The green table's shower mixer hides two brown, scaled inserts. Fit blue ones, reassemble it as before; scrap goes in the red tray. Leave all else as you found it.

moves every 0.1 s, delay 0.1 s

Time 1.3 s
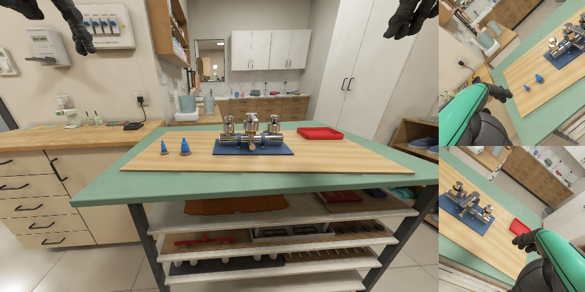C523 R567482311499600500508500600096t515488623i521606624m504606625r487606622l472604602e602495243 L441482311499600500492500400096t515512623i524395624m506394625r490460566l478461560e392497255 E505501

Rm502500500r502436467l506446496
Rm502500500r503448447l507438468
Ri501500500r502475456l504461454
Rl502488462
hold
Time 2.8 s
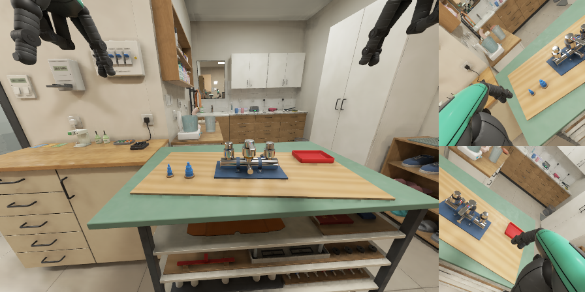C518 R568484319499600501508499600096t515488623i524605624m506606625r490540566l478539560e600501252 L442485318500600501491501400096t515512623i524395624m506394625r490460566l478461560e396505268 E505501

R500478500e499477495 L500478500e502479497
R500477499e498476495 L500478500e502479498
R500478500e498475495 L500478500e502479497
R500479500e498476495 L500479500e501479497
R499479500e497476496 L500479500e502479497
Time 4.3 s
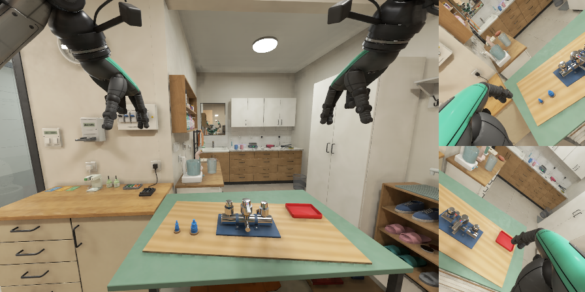C507 R570495341499600500508500600096t515488623i524605624m506606625r490540566l478539560e598509267 L444495341499600501491500400096t515512623i524395624m506394625r490460566l478461560e402516285 E505501

R500491502e501489499 L500492502e499489498
R500497501
L500501501
hold
hold
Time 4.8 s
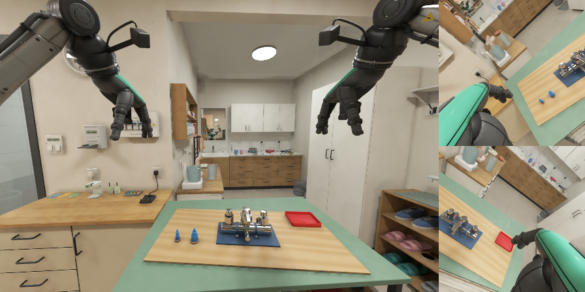C506 R570499344499600500508500600096t515488623i524605624m506606625r490540566l478539560e598511269 L444499344499600500491500400096t515512623i524395624m506394625r490460566l478461560e402517287 E505501

hold
hold
E495512
E483539
E467573
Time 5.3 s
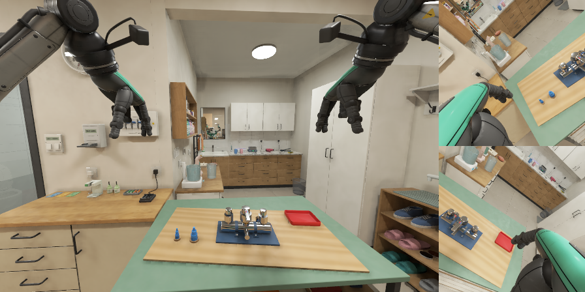C507 R570498344499600500508500600096t515488623i524605624m506606625r490540566l478539560e597510270 L443498344499600500492500400096t515512623i524395624m506394625r490460566l478461560e402517287 E504502

E454603
E448615
E452607
E465578
hold
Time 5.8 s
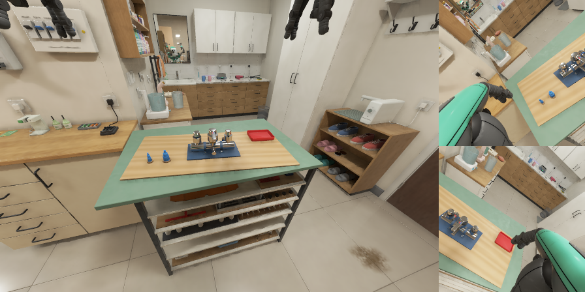C535 R543489359499600500486500599096t515488623i524605624m506606625r490540566l478539560e586501292 L420489331499600500514500401096t515512623i524395624m506394625r490460566l478461560e392508267 E491530

hold
hold
hold
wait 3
B501500500
B505499501
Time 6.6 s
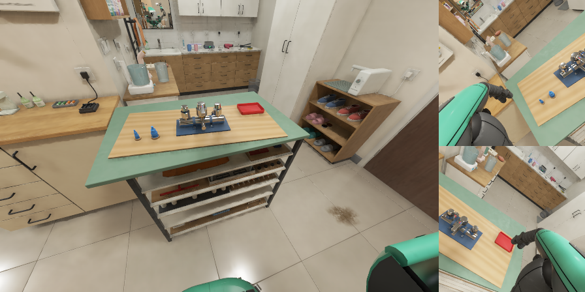C541 R537487362499600500481500598096t515488623i524605624m506606625r490540566l478539560e583499297 L415487329500600500518500402096t515512623i524395624m506394625r490460566l478461560e390506263 E489536

B510497503
B515496505
B520495507
B525494508
B530493509
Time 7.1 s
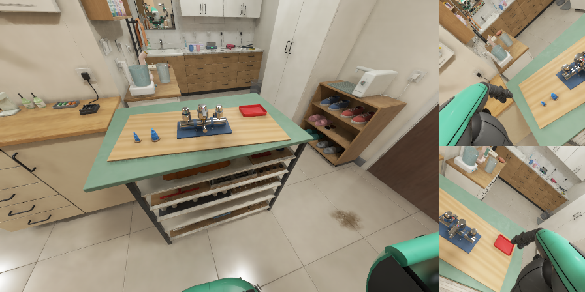C541 R537487362499600500481500598096t515488623i524605624m506606625r490540566l478539560e583499298 L415487329499600500518500402096t515512623i524395624m506394625r490460566l478461560e390506263 E489536

B533492510
B537492511
B539491512
B542490513
B543489514
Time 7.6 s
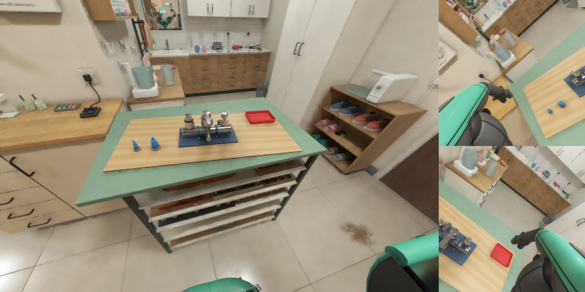C541 R537487362499600500481500598096t515488623i524605624m506606625r490540566l478539560e583499298 L415487329500600500518500402096t515512623i524395624m506394625r490460566l478461560e390506263 E489536

B544490514
B544490513
B543490513
B542490513
B540491513
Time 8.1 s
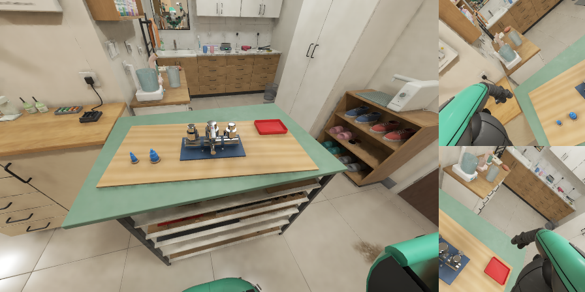C541 R537487362499600500481500598096t515488623i524605624m506606625r490540566l478539560e583499297 L415487329500600499518500402096t515512623i524395624m506394625r490460566l478461560e390506262 E489536

B538491512
B534492511
B531493509
B527494508
B522494507
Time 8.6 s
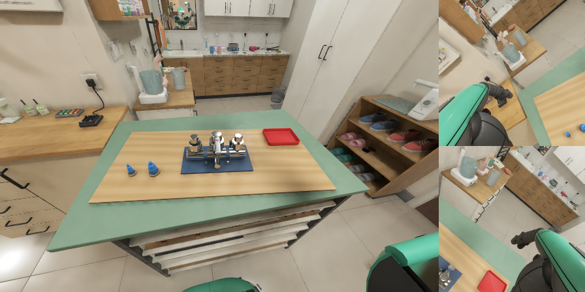C541 R537487362499600500481500598096t515488623i524605624m506606625r490540566l478539560e583499297 L415487329499600499518500402096t515512623i524395624m506394625r490460566l478461560e390506262 E489536

B517496506
L501499497 B512497504
B507499502
hold
hold
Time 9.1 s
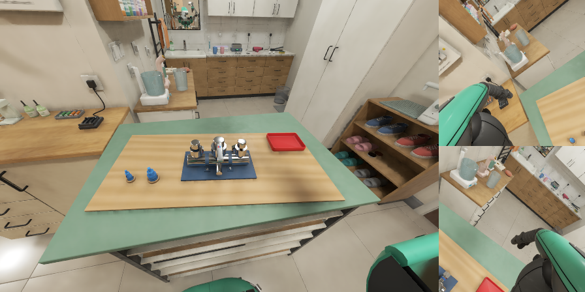C541 R537487362499600500481500598096t515488623i524605624m506606625r490540566l478539560e583499297 L416487329499600499518499402096t515512623i524395624m506394625r490460566l478461560e390506262 E489536

hold
hold
hold
hold
R500500500
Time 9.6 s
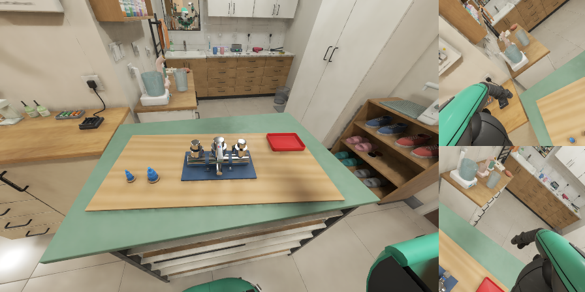C541 R537487362499600500481500598096t515488623i524605624m506606625r490540566l478539560e583499297 L416487329499600499518500402096t515512623i524395624m506394625r490460566l478461560e390506262 E489536

hold
hold
hold
R498500500500499501500
R494501501500498503500
R489502502501496506500
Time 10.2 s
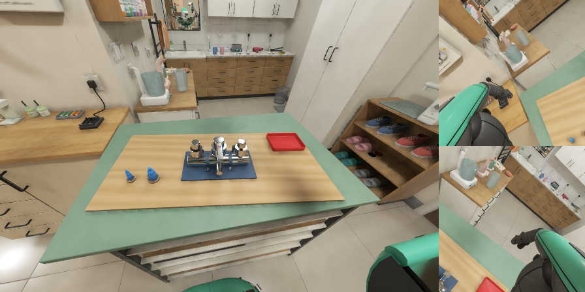C541 R537487362499600500481500598096t515488623i524605624m506606625r490540566l478539560e583499298 L415487329500600500518500402096t515512623i524395624m506394625r490460566l478461560e390506263 E489536

R485503502501494509500
R481503502501493512500e506508501
R477502501501492515500e507509501
R473500499501490518500e508512502
R470498497500489522500e508513503
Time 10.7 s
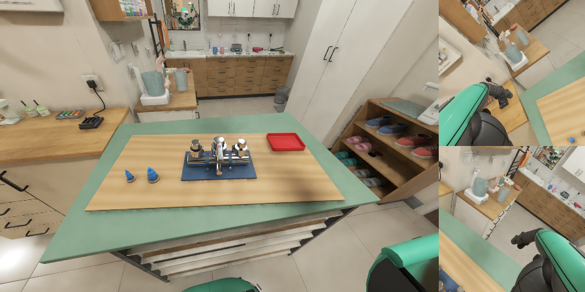C541 R527488363479598501470493595096t515488623i524605624m506606625r490540566l478539560e586503299 L416487329500600500518500402096t515512623i524395624m506394625r490460566l478461560e390506263 E489536

R468495494499489525500e510516502
R468491491497489529500e511518502
R469484487496489532500e512519501
R472479484494489535500e513520500
R477472482492490538500e513523500
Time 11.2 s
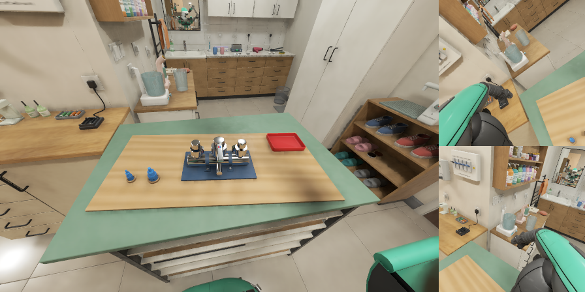C541 R511484360443582492460481589096t515488623i524605624m506606625r490540566l478539560e590510300 L416487329500600500518500402096t515512623i524395624m506394625r490460566l478461560e390506263 E489536

R485465481490491541500e515524498
R494460482487491543500e515522496
R506456484484492544500e516523495
R517453490480493545500e515523494
R529452495477495547500e516523491
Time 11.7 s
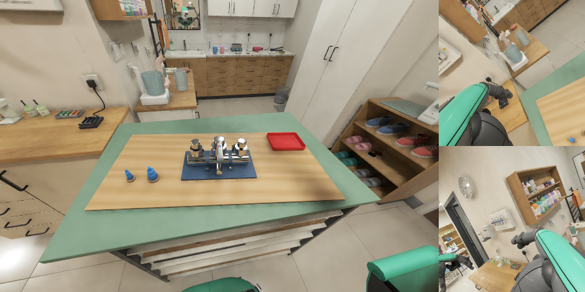C541 R504464350408525471464469588096t515488623i524605624m506606625r490540566l478539560e597520298 L415487329500600499518499402096t515512623i524395624m506394625r490460566l478461560e390506263 E489536

R540458503474496547500e516524490
R551463511471496547500e516522488
R559474521467496547500e515521488
R564485530462496548500
R565499538457494548500
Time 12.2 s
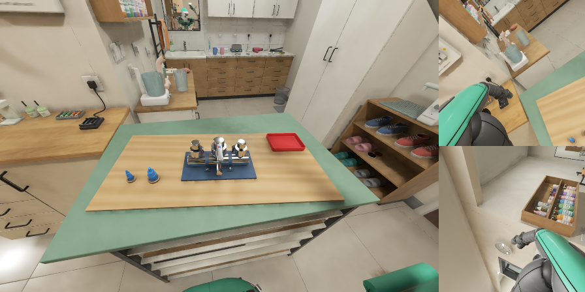C541 R525441353424440474477488597096t515488623i524605624m506606625r490540566l478539560e604531293 L416487329500600500518500402096t515512623i524395624m506394625r490460566l478461560e390506263 E489536

R561512541455490548500e509514489
R552524542454486547500e505513494
R538534541454481546500e500512499
R524541539455477547500e497511503
R510540534457474547500e494509506
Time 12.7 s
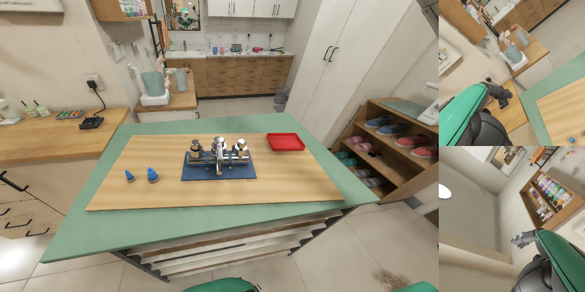C541 R557450377499408539444533576096t515488623i524605624m506606625r490540566l478539560e608539289 L415487329499600500518500402096t515512623i524395624m506394625r490460566l478461560e390506263 E489536

R498542529459472547500
R487540521460471546500
R478538513460471546500
R472536505460471544500
R469538499458472542500
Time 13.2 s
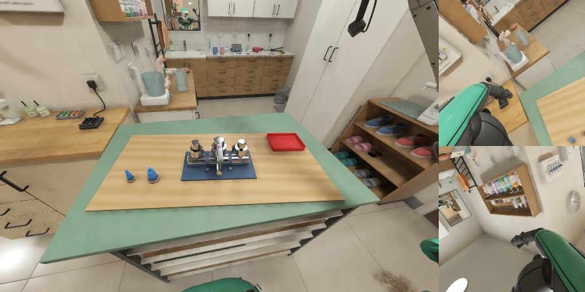C541 R553473390519469593402501520096t515488623i524605624m506606625r490540566l478539560e604543293 L415487329499600500518500402096t515512623i524395624m506394625r490460566l478461560e390506263 E489536

R471542494455473539500
R477551489449477536500e492513505
R489564487445483529500e496515501
R505573486445492519500e501515496
R521575487450500509500e507512490
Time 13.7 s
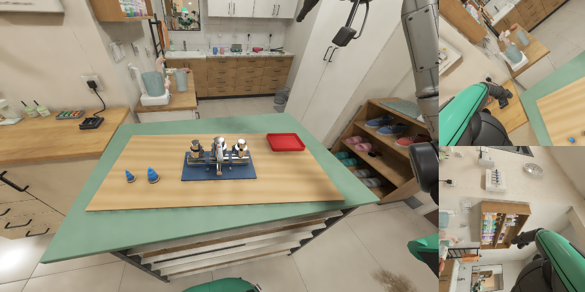C541 R541498387481542589413451505096t515488623i524605624m506606625r490540566l478539560e601547295 L416487329500600500518500402096t515512623i524395624m506394625r490460566l478461560e390506263 E489536

R531571487457506502500e509509488
R536566487462509497500e509507488
R537560485466510494500e509505489
R536552484470511493500e509503489
R535544484475511492500e508502490
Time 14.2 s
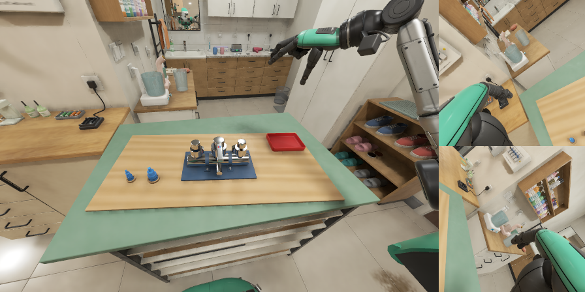C541 R555534378483590540419464547096t515488623i524605624m506606625r490540566l478539560e605552289 L415487329500600500518500402096t515512623i524395624m506394625r490460566l478461560e390506263 E489536

R531535484478510492500e506501492
R527529484482509493500e505500494
R522523486485507494500e504500494
R517516489489506496500e503500496
R512510493492504497500
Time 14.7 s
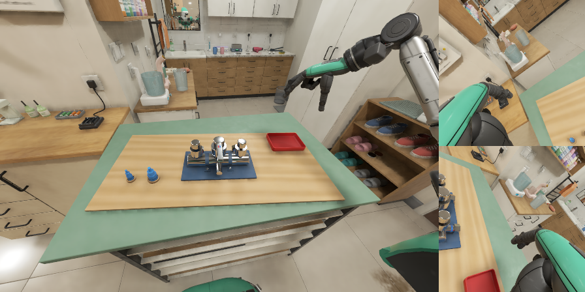C541 R570552368497600507427493568096t515488623i524605624m506606625r490540566l478539560e609553285 L416487329500600500518500402096t515512623i524395624m506394625r490460566l478461560e390506263 E489536

R506505496
R502501498499501499500
hold
hold
R500512500t500501500i500497501m500499500 L509506502500502500500t500499500i500503501m500501500e499501499
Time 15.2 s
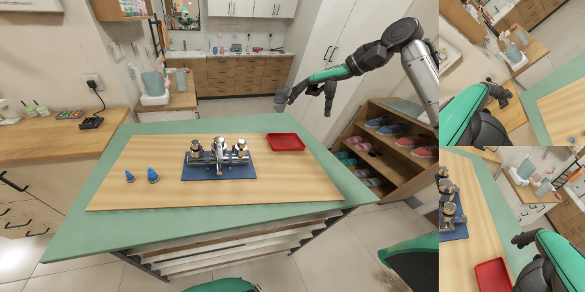C541 R574555366500600500430500571096t515488623i524605624m506606625r490540566l478539560e609553284 L415487329500600500518500402096t515512623i524395624m506394625r490460566l478461560e390506263 E489536

R500526501t500506501i500490501m500493500 L519515505500504500500t500494501i500510501m500507500e497501497
R500539501t500512501i500485501m500488500 L530526509500508500500t500489501i500515501m500512500e494504495
R501541500t500514501i500488500m500488500 L537533510500512500500t500486501i500512500m500512500e495509500
R500536499t500512500i500490500m500488500 L541538511500516500500t500487500i500510500m500512500e496516505
R500526500t500512500i500489500m500488500 L541541511500519499500t500488500i500504500m500512500e498519509
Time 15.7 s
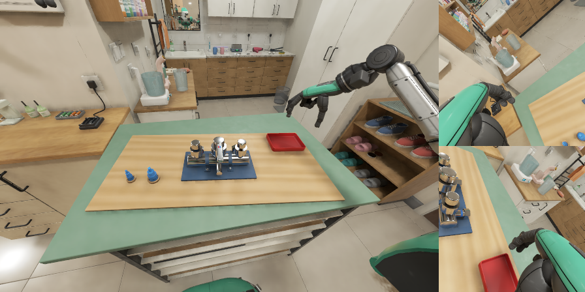C541 R574568366500600500430500571079t515499624i524591626m506596625r490540566l478539560e611557279 L426496332499600500508500400080t515502624i524409626m506405625r490460566l478461560e388508262 E489536

R500512501t500512500i500490500m500488500 L540540511500521499500t500494500i500504500m500510500
R500505500t500506500i500496500m500495500 L539541511500522499500t500494500i500504500m500505500
Rt500504500i500498500m500495500 L540540511500522499500t500497500i500504500m500503500
Rt500502500i500498500m500498500 L540541511500522499500t500492500m500503500l501500499
Rt501512499i500492499m500493499r500500498l501500498 L540541511500522499500t500499500m500501500l501500500
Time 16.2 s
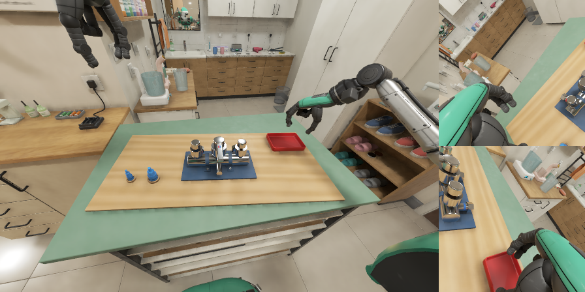C541 R574575366500600500430500571054t515512624i524581626m506582625r490540566l478539560e612558276 L446516337499600499474499404058t515489624i524416626m506417625r490460566l478461560e389517267 E489536

Rt500501500i500499500m500499500r500500499l501500500 L540541511500522499500
L539541511500522499500
Rr500500501l500500501 L539541511500522500500
L539542511501521500500
L539542511501521499500
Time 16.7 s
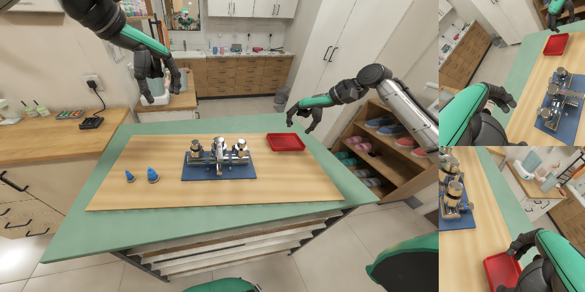C541 R574575366500600500430500571049t515515624i524578626m506579625r490540566l479539559e612558276 L466537343499600499439499421055t515488624i524417626m506418625r490460566l479461560e394528276 E489536

L538542511500521499500
L538541511500522499500
L539542510500521500500
L538542510501520500500
L535540509501518500500
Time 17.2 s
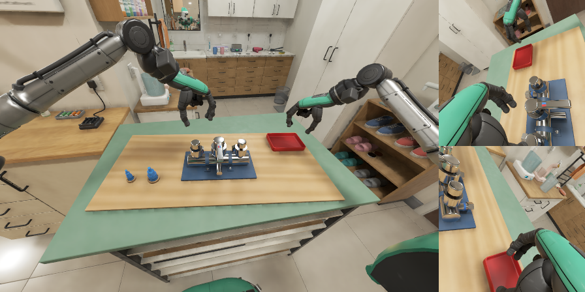C541 R574575366500600500430500571050t515514624i524579626m506580625r490540566l479539560e612558276 L485558348499600499414499448056t515488624i524417626m506418625r490460566l479461560e406539284 E489536

L530536509501515499500
L522527506500510499500
L514518504500506499500
L506509501
hold
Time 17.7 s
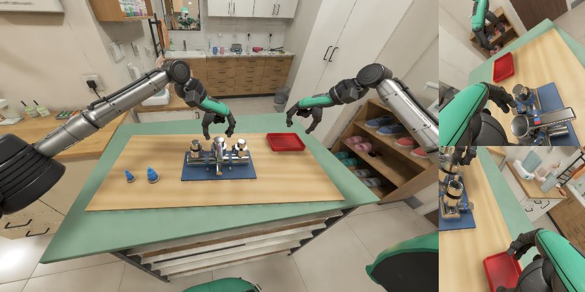C541 R574575366500600500430500571050t515514624i524579626m506580625r490540566l479539560e612558276 L499575352500600499405499470056t515488624i524417626m506418625r490460566l479461560e419547289 E489536

hold
hold
hold
L499509500t500495500i500505500m500505500
L498518500e497505498
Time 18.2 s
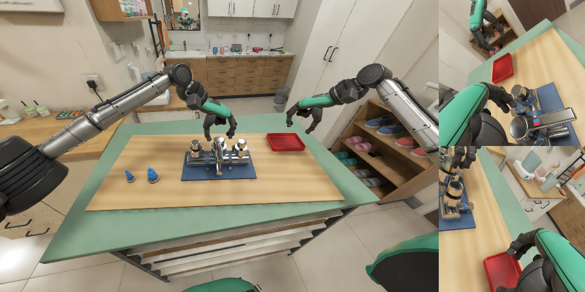C541 R574575366500600500430500571050t515514624i524579626m506580625r490540566l479539560e612558276 L499575352500600499405500470056t515488624i524417626m506418625r490460566l479461560e419547289 E489536

L497520500500501501500i500505500m500505500
L499513500t500496500i500505500m500505500
L500507500500500500500t500496500i500506500m500505500
Li500506500m500505500
Lt500496500i500506500m501505500
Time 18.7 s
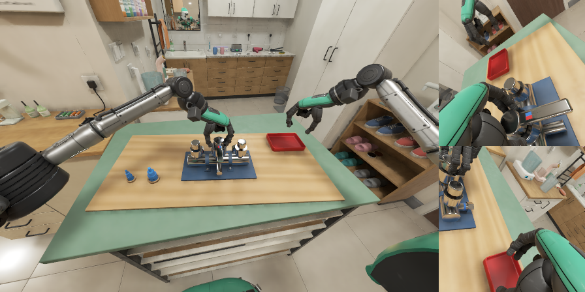C541 R574575366500600500430500571050t515514624i524579626m506580625r490540566l479539560e612558276 L498582352499600499405499470039t515481624i524427626m506427626r490460566l479461560e418549289 E489536

Lt500496500i500503500m501500500
Lt500496500i500501500
Lt500501500i500502499m500501499
Lt501486497i499510498m499510497r500500499l500500499
R499499500 Lt502471491i498518495m499518494r500500497l500500497
R497496499 Lt504460484i497524493m499522492l501500497
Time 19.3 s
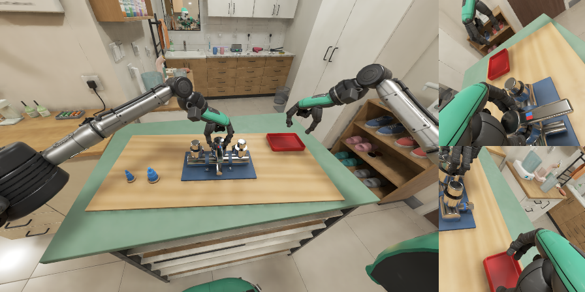C541 R574575366500600500430500571050t515514624i524579626m506580625r490540566l479539560e612558276 L498582352500600499405499470035t515478624i524429626m506427625r490460566l479461560e418549289 E489536

R494493498 Li497522493r500500497
R488491497 L499497499t505460483i497522493r500500497l501499497
R482492496 L499495499
R476493494 L499494500m500521492r500500497
R473495492 L499492499i496523492r500499497l500500498
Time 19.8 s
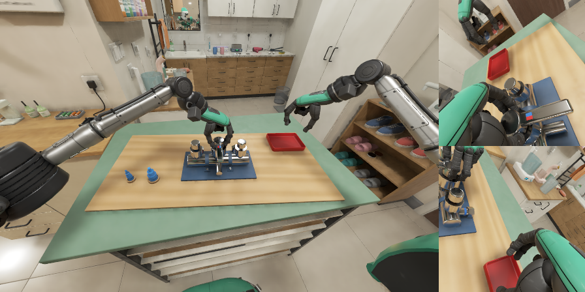C541 R568572365500600500430500571050t515514624i524579626m506580625r490540566l479539560e611559278 L498582352499600499405499470031t515476624i525430626m506429625r490460561l479460555e418549288 E489536

R470496491 L500490499
R470497491 L500488499r500499497l500500498
R469499491 L500490499
R470500492 L500494499
R470501493 L500495500r500499499l500499499
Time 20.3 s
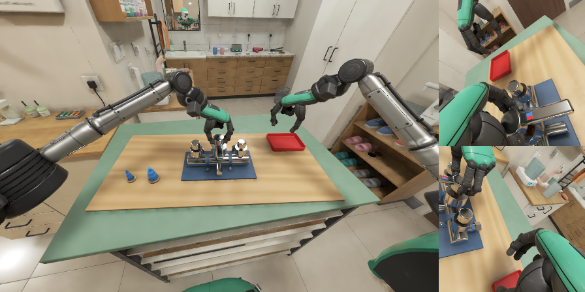C541 R555571362500600500430500571050t515514624i524579626m506580625r490540566l479539560e609560281 L498579353499600500405499470031t515476624i525430626m507429626r490459557l479460552e418548289 E489536

R470501493 L500494500
R470501493 L500493500
R470501492 L498491500r499498499l500499499
R470502492 L489489501500499500500
R470502492500499500500 L478487503500498500500
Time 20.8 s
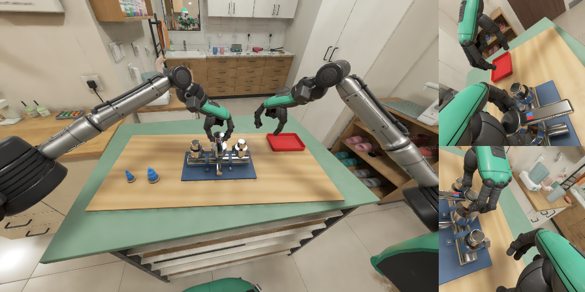C541 R540572358500600500430500571050t515514624i524579626m506580625r490540566l479539560e604563285 L498576352499600499405499470031t515476624i525430626m507429626r490458556l478459551e418547289 E489536

R470503493 L462489506500495500500
R471503493 L449493508500493500500
R474504493 L441498509500491500500e468499484
R477504494 L441502508500490500500e469499482
R482504495 L442504508500490500500
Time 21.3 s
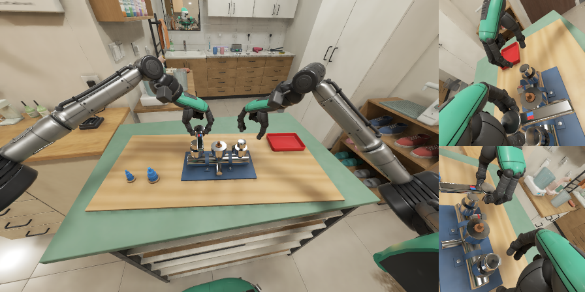C541 R526574355500600500429500571050t515514624i524579626m506580625r490540566l479539560e598566290 L479572356500600500408500462031t515476624i525431625m507429626r490457556l478458551e407546284 E489536

R486504496 L443507509500490501500
R491504497 L443510509500490501500
R494504498 L443513509499490501500
L444516508500490500500
L446520508500490500500e484504484
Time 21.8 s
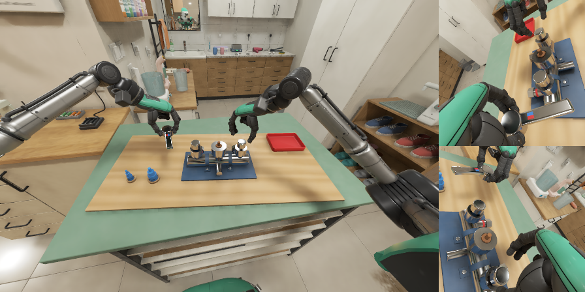C541 R520576353500600500429500571050t515514624i524579626m506580625r490540566l479539560e595568292 L450576360499600500416499446031t515476624i525431625m507429626r490457556l478458551e395548276 E489536

R500499500 L448524507500490500500e486504486
L450529507500490501500
L455536506500490501500
L462541506500490501500
L473544503500492500500
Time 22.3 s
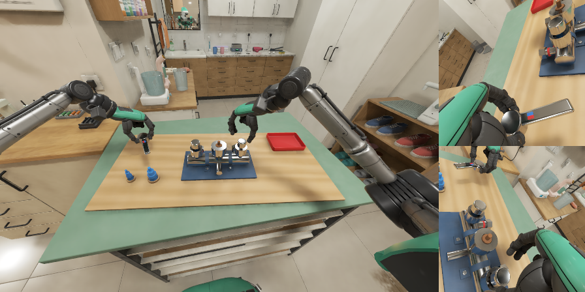C541 R519576353500600500429500571050t515514624i524579626m506580625r490540566l479539560e595568292 L425589364500600500427499432031t515476624i525431625m507429626r490457556l478458551e389551269 E489536

L483542502500495500500
L492533500
L498522500
L500510500
hold
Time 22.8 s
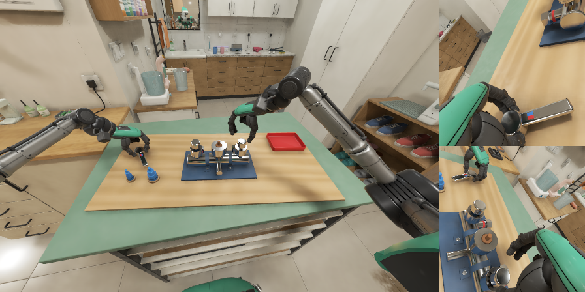C541 R519576353500600500429500571050t515514624i524579626m506580625r490540566l479539560e594568292 L417608365500600499432499426031t515476624i525431625m507429625r490457556l478458551e390558267 E489536

hold
hold
R503512501t500504500i500497500m500497500 L500501500500499500500t504469489i497517495m499517494
R506522501t500506500i500495500m500495500 L500500500500498500500t501489498i499506499m499506499
R505524501i500495500m500495500 Lt500501500i500499500m500499500
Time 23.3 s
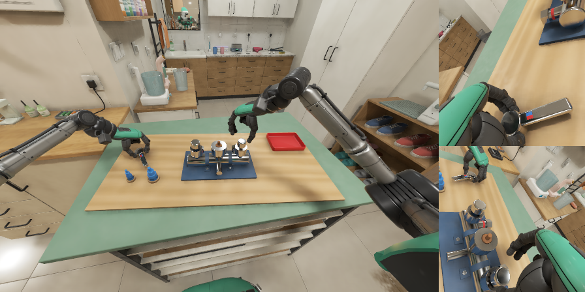C541 R520579353500600500429500571047t515516624i524577626m506578625r490540566l479539560e596569290 L417608366500600500433500426031t515476624i525431625m507429626r490457556l478458551e390558267 E489536

R502516501t500505500i500494500m500495500 L500500500500498501500t500501500
R500508500t500504500i500494500m500495500 Lt500501500i500498500m501498500
Rt500504500i500494500m500495500 L500499500500499500500t500501500i500498500m500498500
Rt500504500i500494500m500495500 L500495499t500505499i500494500m500494500r500501501l500501501
Rt500504500i500494500m500495500 L501489500t500511499i499489499m500488499r500501502
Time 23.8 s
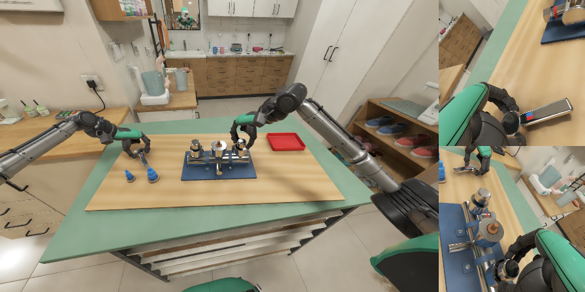C541 R521584354500600500429500571033t515522624i524569626m506571625r490540566l479539560e597570288 L416608366499600499434499424037t515479625i525428626m507427626r490457556l478458551e390558266 E489536

Rt500504500i500499500m500495500 L501482500t500514500i499486500m500486500r500502506l501502505e497490500
Rt500505500m500495500 L501475500t500509500i499491500m499491500r500501504l501501504
Rt500507498i499493498m500497498 L507466499500499500500m499497500r501503504l501501506
Rt501522493i498485496m500490496r500500497l500500498 L516458498r500501505
Rt503529489i498481494m500486493l501500497 L528458497500498500500m500501500l501501504
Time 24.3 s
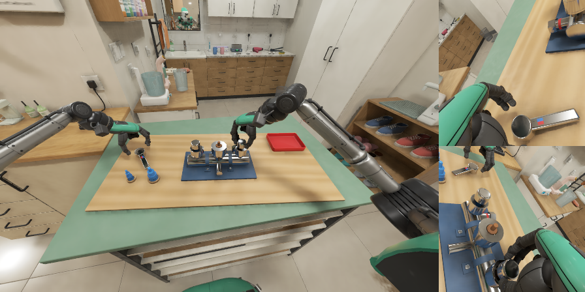C541 R521585354500600500429500571025t515526624i524566626m506567625r490540566l479539560e597571288 L418597365500600500435499424064t515492624i524414625m506413625r490460562l478460557e388552266 E489536

Ri498483494r500500497 L536462496500498500500l500500502
R500498500t503529489i497483494m499486494r500500497l501501497 L544469495500497500500
R500495500t503528490r500500497 L547473495500497500500r500500501e505489509
R500493500r500500497l500500498 L550478494500497500500
R501491500t504532487i497481493m500484493r500500497l500500498 L550481494500496499500
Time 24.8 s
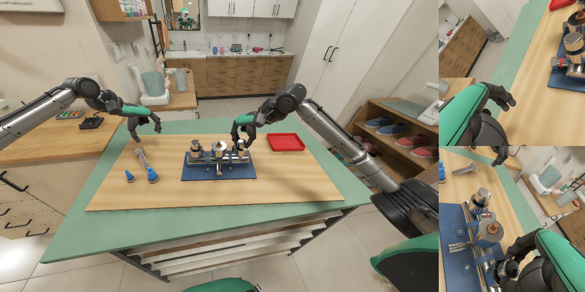C541 R521585354500600500429500571023t515527624i524565626m505565625r490540562l479540555e597570288 L435582363499600500438499421064t515493624i524414625m506414625r490460565l478461560e389548269 E489536

R501488500t504536484i497479492m500483492l500500498 L551484493500496499500
R500490499t504535485i497480493m500484493r500501497l500501498 L551486493500496500500
R500491500t503528489i497483494m500487495l500501498 L552487494500496500500
R501491500 L553489494500496500500e520492519
R508488500r500501499l500501499 L553492494500496499500e522491519
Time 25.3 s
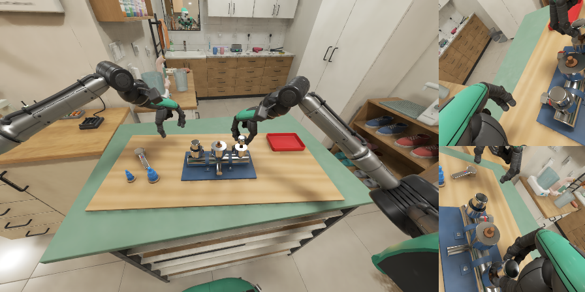C541 R521580354500600500429500571023t516527624i525565626m506565625r490541557l478541552e596569290 L463573360499600500445499417064t515493624i524414625m506414625r490460566l478461560e398545278 E489536

R517488500l500501499 L553493494500497499500
R532496502 L553494493500497500500
R545509503r500501499 L554496493500496500500
R552519504 L554498494500496500500
R553525504 L554500494500496500500
